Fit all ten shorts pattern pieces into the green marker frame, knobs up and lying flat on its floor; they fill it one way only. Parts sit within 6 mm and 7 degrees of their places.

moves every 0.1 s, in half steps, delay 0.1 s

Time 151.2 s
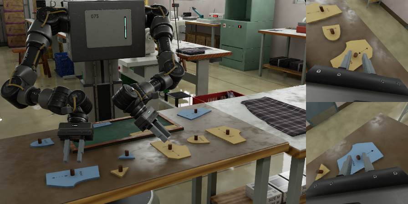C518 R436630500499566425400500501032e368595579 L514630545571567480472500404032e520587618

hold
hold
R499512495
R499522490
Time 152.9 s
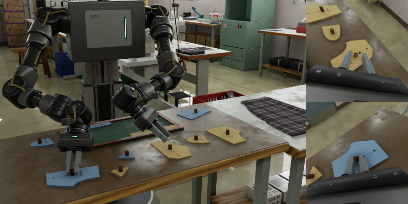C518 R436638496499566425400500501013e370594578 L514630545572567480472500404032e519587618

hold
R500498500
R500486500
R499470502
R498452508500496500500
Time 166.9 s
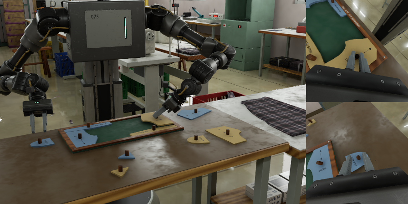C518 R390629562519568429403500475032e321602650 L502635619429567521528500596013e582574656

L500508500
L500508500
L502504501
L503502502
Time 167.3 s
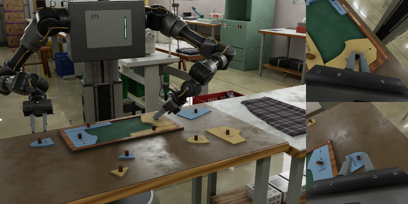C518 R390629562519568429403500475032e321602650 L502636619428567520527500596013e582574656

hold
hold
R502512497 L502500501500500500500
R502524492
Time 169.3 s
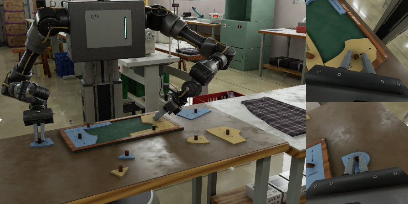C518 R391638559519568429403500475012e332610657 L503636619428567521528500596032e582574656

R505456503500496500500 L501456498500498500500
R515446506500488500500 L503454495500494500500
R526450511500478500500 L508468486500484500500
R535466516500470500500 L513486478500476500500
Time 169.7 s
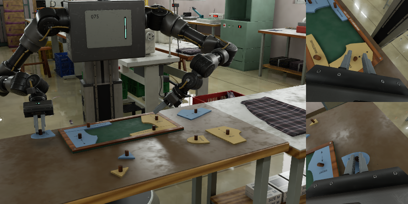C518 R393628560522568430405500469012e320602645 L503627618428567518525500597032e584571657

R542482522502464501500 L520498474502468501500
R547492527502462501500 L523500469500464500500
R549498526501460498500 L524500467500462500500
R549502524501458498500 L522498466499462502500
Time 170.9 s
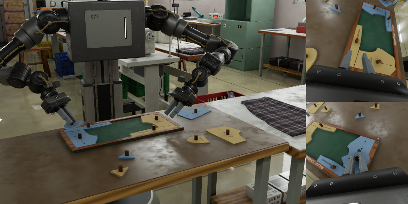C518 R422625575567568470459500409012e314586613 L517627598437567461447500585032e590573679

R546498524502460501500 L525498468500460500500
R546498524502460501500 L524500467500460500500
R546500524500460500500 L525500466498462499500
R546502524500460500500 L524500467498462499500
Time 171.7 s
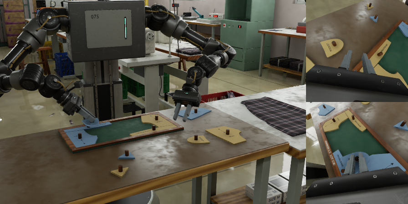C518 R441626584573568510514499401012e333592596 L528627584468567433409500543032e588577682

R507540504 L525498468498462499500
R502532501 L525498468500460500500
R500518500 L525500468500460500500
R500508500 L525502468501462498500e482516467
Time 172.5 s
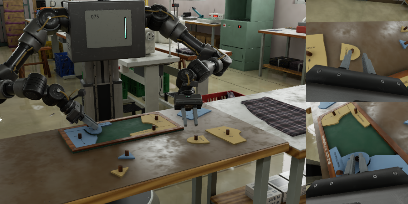C518 R442634585572568513518500402012e336596597 L539628571509567426401499488032e581585672

L516512481499474497500
L511510490500484500500
hold
hold
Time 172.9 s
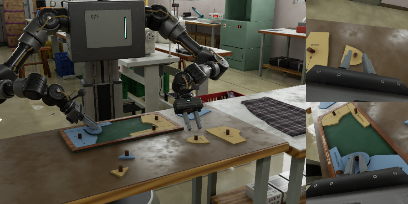C518 R442634585572568513518500402012e336596597 L542630567521567429404500472032e577589667

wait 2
R498502499
R500506500503500499500
R500508500
R499508502500500500500
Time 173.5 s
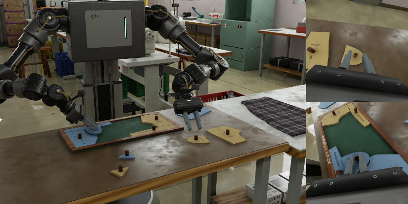C518 R442635585572568514518500402012e336596598 L542630567521567429404500472032e577589667

R499508502
R495506501 L500500500
R493502500
R493500500
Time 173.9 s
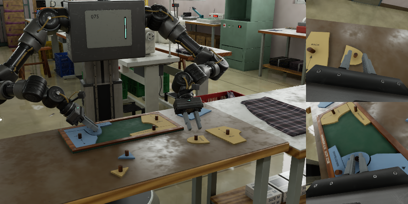C518 R442636586572568514518501402012e335596598 L542630567521567429404500472032e577589667

hold
hold
hold
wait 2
L501510494
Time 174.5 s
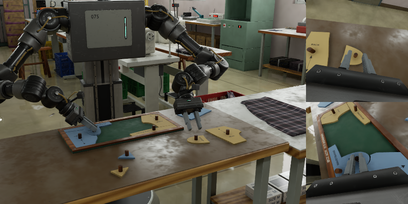C518 R441636585572568513518500402012e335596599 L542630567521567429404500472032e577589667

L504522489
L505528487
L504528489
L503524490
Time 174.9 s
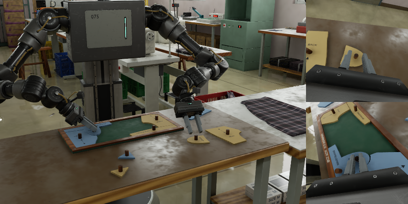C518 R441636585572568513518500402012e335596599 L543634565521567429404500472032e576589666

L502518492
L500508496
L498504499
hold
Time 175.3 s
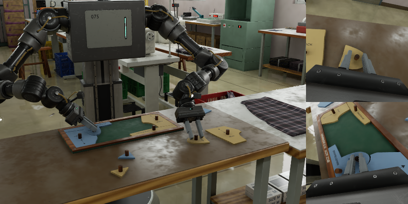C518 R441636585572568513518500402012e335596599 L543638564521567429404500472032e576590666

L500500500
hold
R499500502500500500520 L500500500500500500468
hold
hold
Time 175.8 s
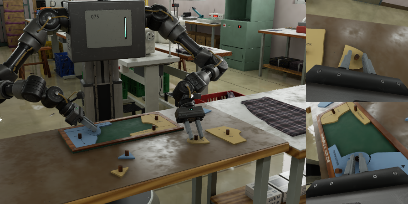C518 R441636585572568513518500402012e335596599 L543638564521567429404500472031e576590666

hold
hold
hold
R500492500 L500492500
R500476500 L500478500
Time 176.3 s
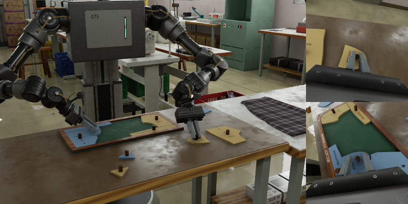C518 R441636586572568513518500402032e335596599 L543638564521567429404500472012e576590666

R502460497 L498462503500502500500
R505452491 L492448507500506500500
R515460479500498500500 L480446514500514500500
R527478458 L466456522500524500500
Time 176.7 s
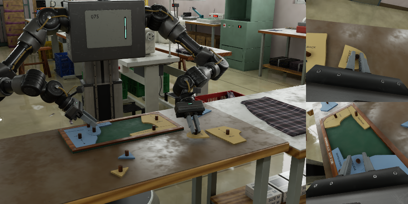C518 R441629585572568513518500402032e335593595 L542631564519567428403500474012e576589665

R541492438501498498500 L458472529500532500500
R549498424501498498500 L450488534500538500500
R552498419 L447498536502540501500
R556498417498498499500 L446500538502540501500
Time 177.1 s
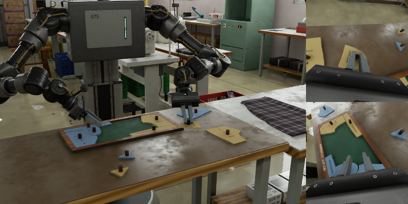C518 R449626573573567515519501402032e345592587 L534624570504566425400500495012e580586668

R556500417498496499500 L446500538500540500500
R554500416 L446502538500540500500
R553500417501498498500 L446502538500538500500
R554502416 L446500538500538500500
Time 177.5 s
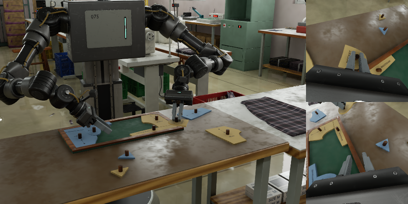C518 R461626555573567517522500402032e360589576 L522624578483567428403501524012e582584673

R552506419498498499500 L446500538501540503500
R548510426498498499500 L447500539501540503500
R538512439e562460469 L447500539500540500500
R525512457 L447500539500540500500
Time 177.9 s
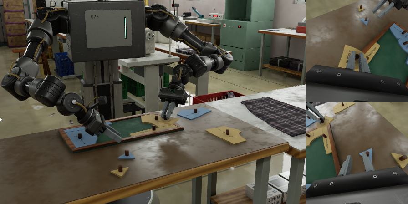C518 R472627538573565519524501403032e377581567 L511624586463567436414500550012e583583674

R512508475 L445498539500540500500
L445498539500540500500
R501500498 L447502539500538500500
L452506535502534501500
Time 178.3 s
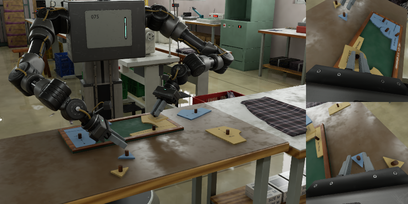C518 R475629532573565518524500403032e384577564 L500624594446567449432501573012e583582672

L462516529502528501500
L475534520500520500500
L484542512500512500500
L495536504
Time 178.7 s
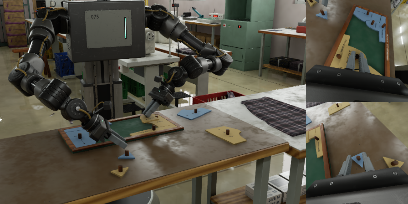C518 R475629532573565518524500403032e384577564 L492628600437567461448500585012e581585669

L500526500
L500512500
hold
hold
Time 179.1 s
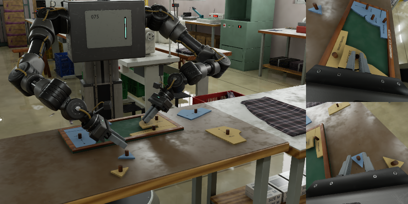C518 R475629532573565518524500403032e384577564 L491634601436567463450500587012e579587670

hold
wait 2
L500504500
L500506500501502503500
L500508500
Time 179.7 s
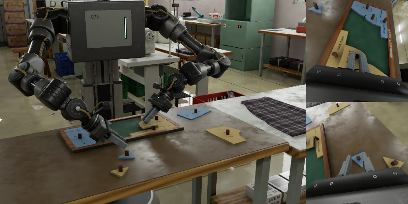C518 R475629532573565518524500403032e384577564 L491634601436567463450500587012e579587670

L502508501500500500500
L500508500
L500508500
L504506500
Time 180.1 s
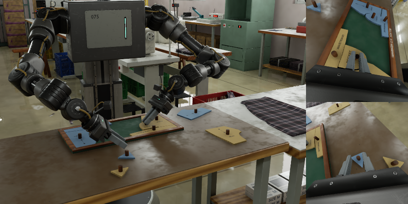C518 R475629532573565518524500403032e384577564 L491636601435567463450499587012e579588671

L508502502
L506500501
hold
hold
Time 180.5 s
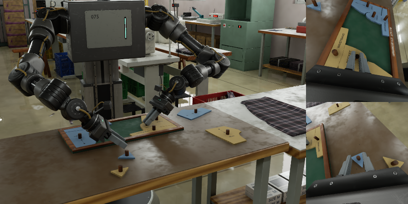C518 R475629532573565518524500403032e384577564 L492637601435567463450499587012e579588672

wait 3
R504512500
R508524502
R511530504
R514530504
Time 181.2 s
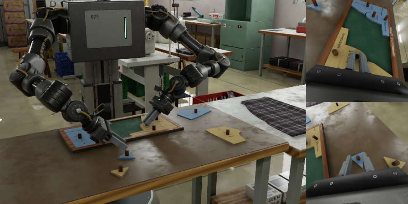C518 R476632532573565518524500403032e385578565 L492637601435567463450499587012e579588672

R511526502
R508520502
R506512501
R502506501
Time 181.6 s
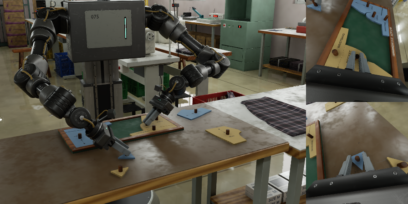C518 R478637533573565518524500403032e388579565 L492637601435567463450499587012e579588672

R500502500
R500500500500500500468 L502500501500500500520
hold
hold
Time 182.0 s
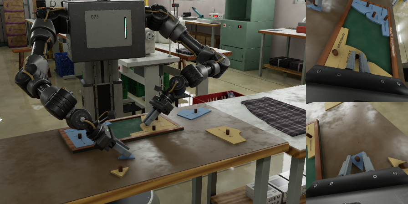C518 R479638533573565518524500403032e389579566 L492637601435567463450499587012e579588672

L500500500
hold
hold
R500498500 L500496500
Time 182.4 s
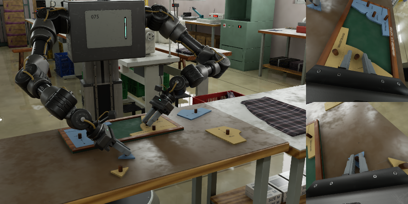C518 R479638533573565518524500403013e389579566 L492637601435567463450499587032e579588672

R500488500 L500482500
R499472502 L500468500
R496456502500504500500 L504456505
R494448506500510500500 L512452512
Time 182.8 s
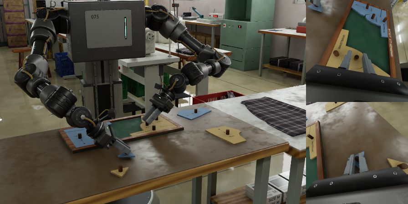C518 R479635533573565518524500403013e388579565 L492633601435567463450499587032e580586671

R487452514500518500500 L533466524500502500500
R483464520500526500500 L550484538
R481480521501534498500 L567496553
R480492523499536497500 L577500559
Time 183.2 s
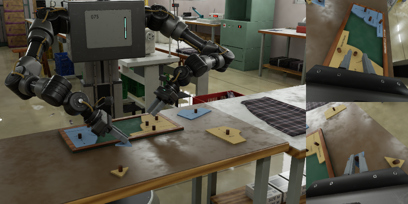C518 R476626535575566508511500401013e377582568 L499626605435567464451499587032e586580676

R477500524498538499500 L582500562501502498500
R477500524500538500500e459544543 L582500562
R477500524501536498500 L580500561
R475500523500538500500 L582500562
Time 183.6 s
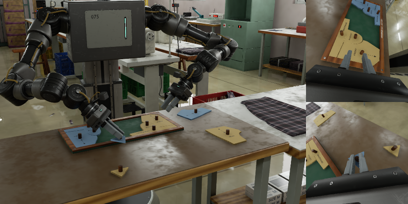C518 R472625540575566488484500401013e366591576 L515626618435567464451500587032e593569694

R477500524500538500500 L582500562500502500500
R477500524500538500500 L582502562
R477502524500536500500 L583504560
R475502523500536500500 L580506561501500498500
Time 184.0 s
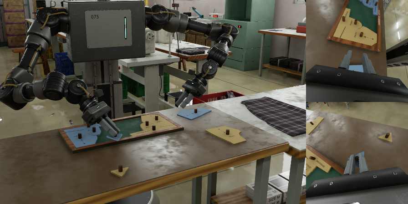C518 R467625545569565468457500409013e361598584 L533626631435567465452500588032e597554710

R477500524500538500500 L575510558
R477500524500538500500 L569514552501502498500
R477500524500538500500 L552514537
R477500524499536502500 L533512524
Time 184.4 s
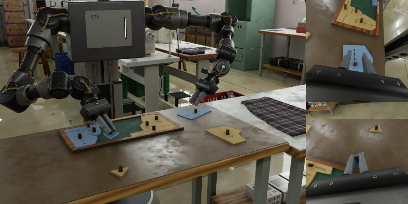C518 R462625550558565451435501424013e360604591 L549628643436568465453500588032e597542719

R479500520499532502500 L513506510500500500500
R486498520500528500500e485472470
R484498519500528500500e480426419 L500500500
R474502517500532500500e500414405
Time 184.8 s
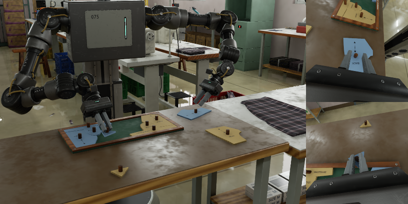C518 R458625555544565439419500442013e359605593 L553629646435568466453500588032e597540720

R469506521500534500500e522444434
R476506521500534500500e534486474
R482516527502530501500e534510497
R485526517500522500500e529502494
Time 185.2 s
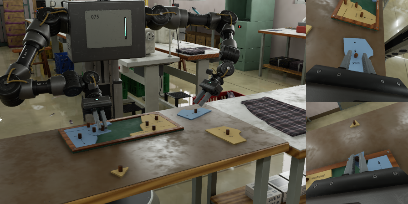C518 R452625559528565430407500463013e362592578 L553630646435568466453500588032e597541720

R490538508500514500500e523498493
R496538502e516496493
R501530503502502501500e510496494
R501518503
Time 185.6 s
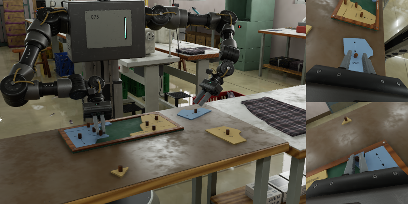C518 R450632561520565426403500474013e367591576 L553630646436568466453500588032e597541720

hold
hold
hold
hold
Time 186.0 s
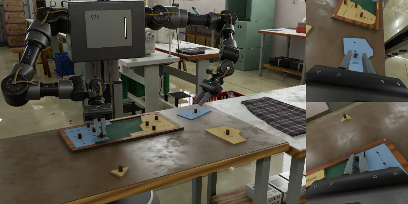C518 R450634561519566427403500474013e367591576 L553630646436568466453500588032e597541720

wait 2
R500502500
R500504500498502499500
R500506500
R500508500500500500500
R500510500
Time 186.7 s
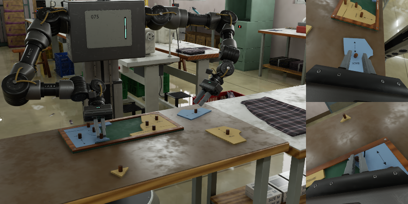C518 R450634561519565426403500475013e368590575 L553630646436568466453500588032e597540720

R498508499
R496506495
R493502492
hold
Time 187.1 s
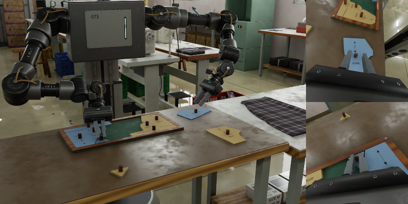C518 R450636561519565427403500475013e368589574 L553630646436568466453500588032e597541720

hold
R498500499
hold
L498502499
L495512497
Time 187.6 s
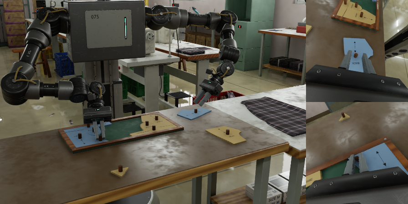C518 R449636560519565427403500475013e368589574 L553630646435568466453500588032e597540720

L491522495
L490528494
L487528495
L489524496
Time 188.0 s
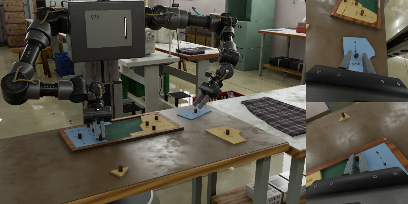C518 R449636560519565427403500475013e368589574 L552634646435568466453500588032e597544718

L491518495
L495510497
L498506499
hold
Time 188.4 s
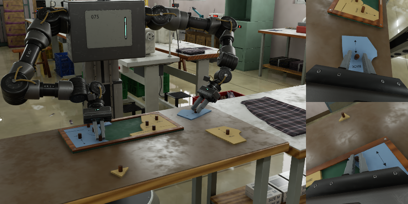C518 R449636560519565427403500475013e368589574 L550638645435568466453500588032e597548717

hold
R498500499500500500519 L498498499500500500468
hold
hold
